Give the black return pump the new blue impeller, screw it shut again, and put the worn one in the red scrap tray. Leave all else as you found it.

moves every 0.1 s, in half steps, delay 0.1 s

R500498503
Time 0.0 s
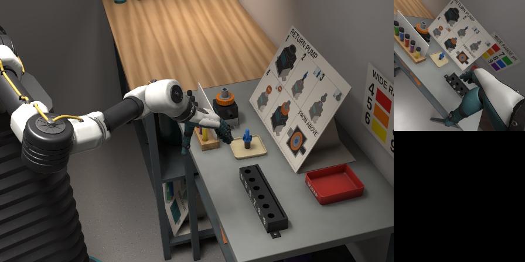C535 R492729559500600500586500552096t515488623i521606624m504606625r487607622l472604602e414670489

hold
Ri501500500r500489501l500498501
Ri502500500m501500500r500458494l502476507
Rm502500500r502437467l506446496
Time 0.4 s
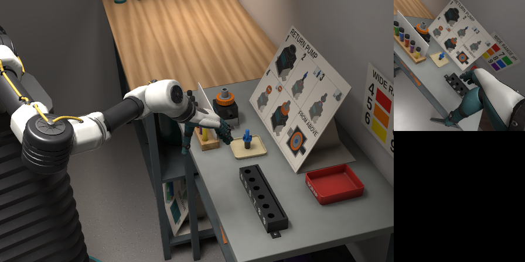C535 R492729559500600500586500552096t515488623i522605624m504606625r487598623l472602604e414671489

Rm502500500r503452448l507440467
Ri501500500l505464455
Rr501497481l501491466
Rl500501485
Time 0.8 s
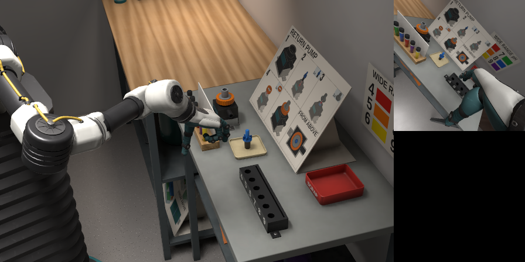C535 R492729559500600500586500551096t515488623i523605624m506606625r490540572l479537569e414671489

Rr500500498l500501496
Rr500501496l500501498 B502499505
B506496517
Rr500500498 B511491533
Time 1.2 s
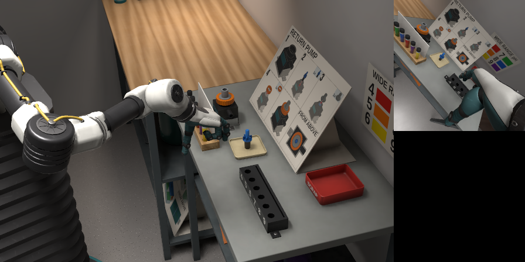C535 R492729560500600500585500552096t515488623i524605624m506606625r490540567l478539560e415671490

B516487548
B521485559
B523484566
B524483568
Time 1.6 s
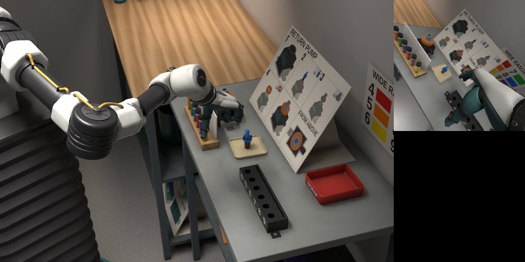C535 R506729582500600500576500565096t515488623i524605624m506606625r490540566l478539560e436671499

B523484566
R493494505 B521485560
B516488549
B511492534
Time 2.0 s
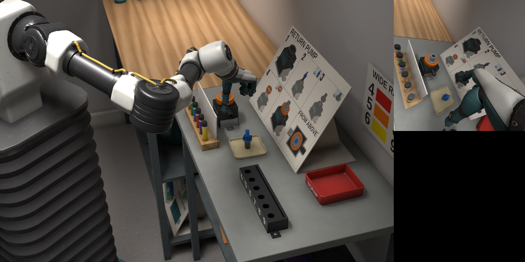C535 R517729613500600500563500578096t515488623i524605624m506606625r490540566l478539560e465670519

B506496518
hold
hold
hold
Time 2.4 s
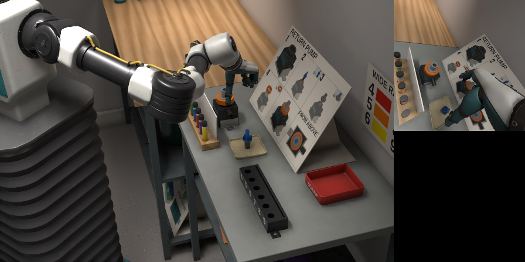C535 R518729622500600500559500581096t515488623i524605624m506606625r490540566l478539560e474670527

hold
hold
hold
hold
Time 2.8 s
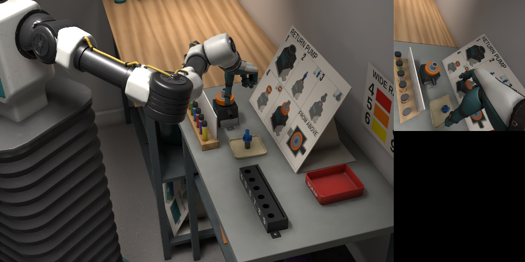C535 R518729621500600500559500581096t515488623i524605624m506606625r490540566l478539560e474670527

hold
R499496502t500501500i500499500m500499500
R511496496498504496500t500512501i500485501m500488500e493540502
R525496492495510493500i500485501e482576509
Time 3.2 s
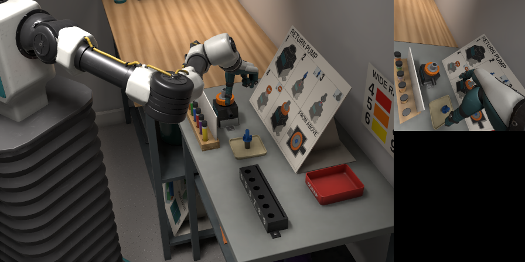C535 R519729621500600500559500581096t515489623i524604625m506605625r490540566l478539560e474670527

R529498493494522495500t500513501i500489500m500488500
R525502498494534498500t500504500m500495500
R517504504493544499500t500504500m500495500
R512504510494554500500t500507500i500496500m500496500r500500499l501500499
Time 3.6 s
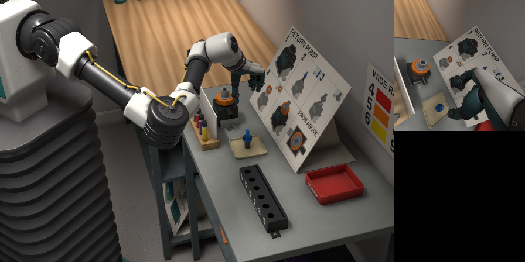C535 R525729619502600496572501569073t515503624i524589625m506592625r490540566l478539560e469691532

R503506518496562502500t500502500i500499500m500499500
R498506524497568503500m500499500r500501500
R491506532499570504500i500502500
R486504538500572506500i500501500
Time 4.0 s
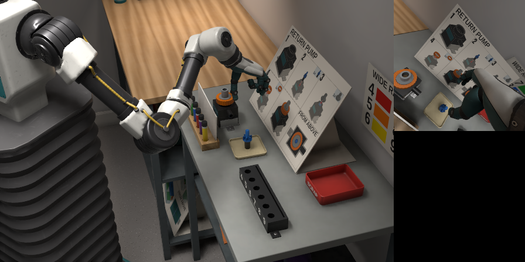C535 R525731623498600494594504534068t515506624i524588625m506589625r490540566l479539559e461715555

R481502544502572504500
R474498552503572500500
R468496559503572497500
R459492570504572495500
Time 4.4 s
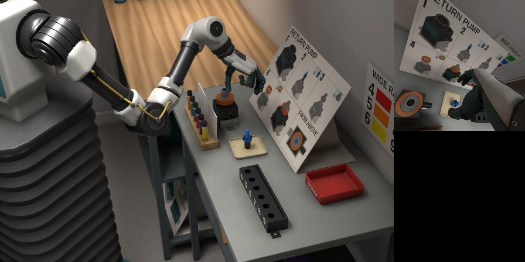C535 R521731632494600499599506486068t515505624i524588625m506588625r490541566l479539559e452723585

R454490579501568493500
R450490584499558492500
R452496578496544492500
R465508554497528495500
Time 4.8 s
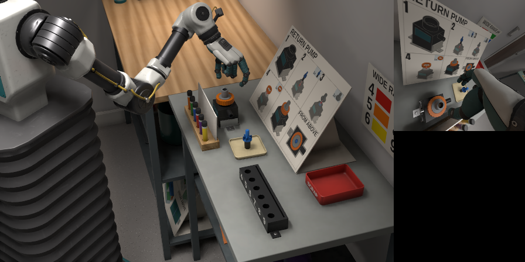C535 R513730648498600502584502446068t515505624i524588625m506588625r490541566l479539559e441720610

R480518527497514497500
R491516508
R496510502
R497502500
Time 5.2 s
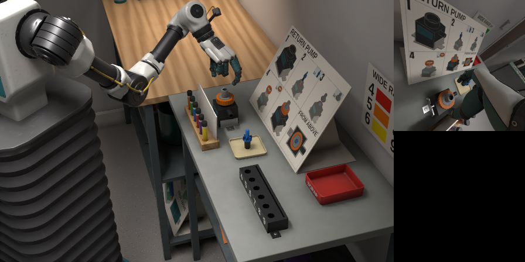C535 R510733653500600500579500438068t515505624i524588625m506588625r490541566l479539559e437717618

hold
hold
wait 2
R496494499
R494492498
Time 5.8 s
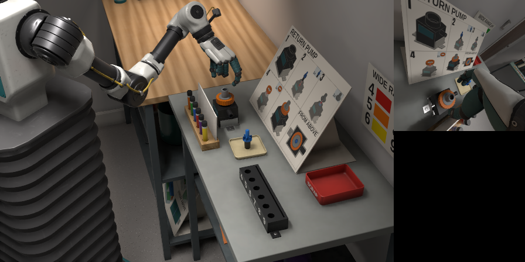C535 R510734653500600500579500439068t515505624i524588625m506588625r490541566l479539559e436717618

hold
hold
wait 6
R496508499500504500500
R495522496500510500500
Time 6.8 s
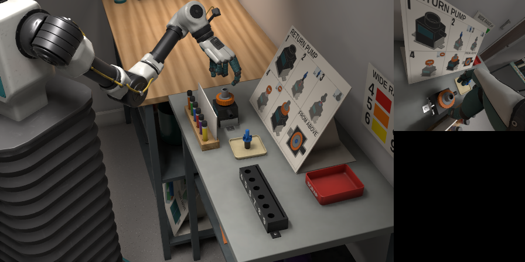C535 R509733653500600500579500439068t515505624i524588625m506588625r490541566l479539559e436718618

R494544495500524500500
R495560496500536500500
R497564497500540500500
R498556499498534499500
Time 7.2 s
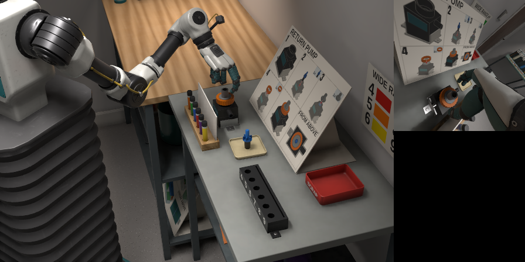C535 R509742652500600500570500428068t515505624i524588625m506588625r490541566l479539559e436718617

R497540500500524500500
R497526500500514500500t500506500i500494500m500494500
Rt500504500i500498500m500498500
Rt501517499i499492500m500492499r500500498l500500499
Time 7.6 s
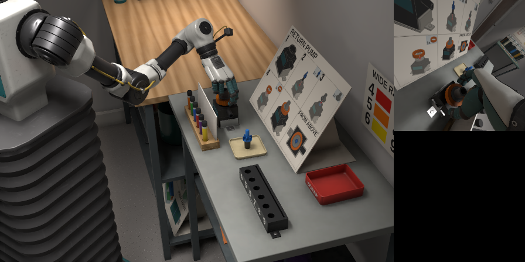C535 R509751652500600500555500417065t515506624i524587625m506587625r490541566l479539559e438716619

R497496500t500504500i500495500m500495500r500499500l500500501
Rt500498500i500495500m500495500
Rt500510499i500495500m500496500l500499500
Rt502528495i499488499m500489498r500500498l500500497
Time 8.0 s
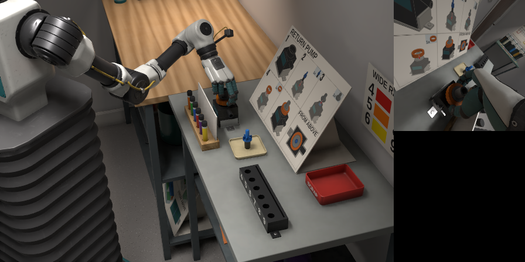C535 R509752652500600500555500416055t515511624i523581625m506581625r490540566l479539560e438716619

Rt503542488i499482497m500483495r500500497
Ri499481497m500482495r500500497l501500497
Rt503542487i498478496m500479494r500500497l501501498
Rr500500497l501501498
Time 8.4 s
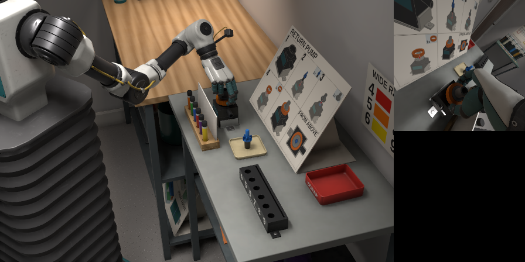C535 R509752653500600500555500416050t516515624i524580625m506580625r491540563l479539556e438716619

Rr500500497l500500498
Rt504542486r500500497l500500498
hold
Rr500501498l500501498
hold
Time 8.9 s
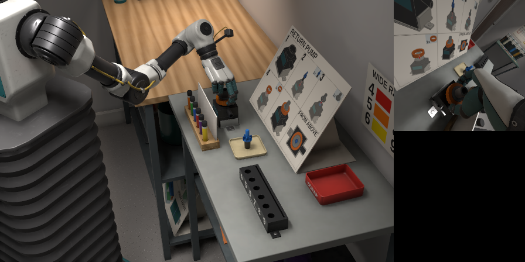C535 R509752652500600500555500416050t516515624i524580626m507580625r491540559l479540553e438716619

R498496499500488500500
R497496500500468500500r499501499l500501499
R497496500501440498500
R497496500501412498500
